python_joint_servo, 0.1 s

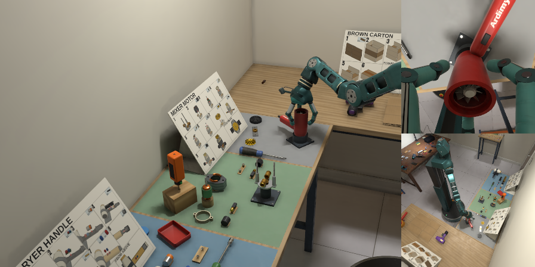R joints 53 43 57 41 -98 96, 451 -373 112, 0 0 -100, -79 -62 0, 66, tips 0 -41 152, 36 21 153, -35 20 152. Torso joints 702. Base. Camera 427 1411 1134, 22 -83 -52, -97 -21 -8
arm.servo_j([0.923, 0.749, 1.003, 0.708, -1.717, 1.676])
arm.gripper.move(0.066)
arm.move_thumb(0.000, -0.041, 0.152)
arm.move_index(0.036, 0.021, 0.153)
arm.move_middle(-0.035, 0.020, 0.152)
torso.move(0.702)
base.move(0.000, 0.000, 0.000)

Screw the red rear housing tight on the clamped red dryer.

arm.gripper.move(0.057)
arm.move_thumb(0.000, -0.036, 0.152)
arm.move_index(0.031, 0.018, 0.152)
arm.move_middle(-0.031, 0.018, 0.152)
